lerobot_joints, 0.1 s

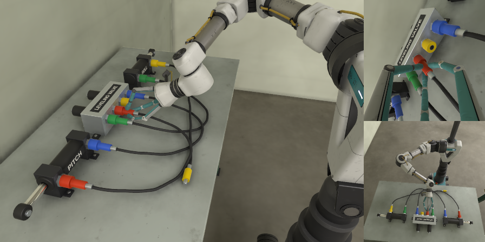R joints 107 50 -120 119 -156 60 97, 670 -204 62, 83 -1 -55, -55 1 -83, 16, tips 0 -9 197, 13 10 198, -14 10 199. Torso joints 300. Base. Camera 295 543 644, 19 -77 -61, -97 -24 0
{"j1.pos": 107.4, "j2.pos": 50.4, "j3.pos": -120.4, "j4.pos": 119.2, "j5.pos": -155.5, "j6.pos": 60.1, "j7.pos": 97.3, "grip.pos": 9, "thumb_x.pos": 0.0, "thumb_y.pos": -9.5, "thumb_z.pos": 196.9, "index_x.pos": 13.2, "index_y.pos": 9.7, "index_z.pos": 198.4, "middle_x.pos": -13.7, "middle_y.pos": 9.8, "middle_z.pos": 198.8, "t1.pos": 299.6, "forward.pos": 0.0, "left.pos": 0.0, "turn_left.pos": 0.0}

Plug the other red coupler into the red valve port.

{"j1.pos": 107.4, "j2.pos": 49.9, "j3.pos": -120.7, "j4.pos": 118.2, "j5.pos": -155.7, "j6.pos": 59.5, "j7.pos": 97.5, "grip.pos": 24, "thumb_x.pos": 0.0, "thumb_y.pos": 17.5, "thumb_z.pos": 183.9, "index_x.pos": -27.9, "index_y.pos": -15.5, "index_z.pos": 175.6, "middle_x.pos": 29.1, "middle_y.pos": -16.4, "middle_z.pos": 174.9, "t1.pos": 299.1, "forward.pos": 0.3, "left.pos": 0.1, "turn_left.pos": 0.0}
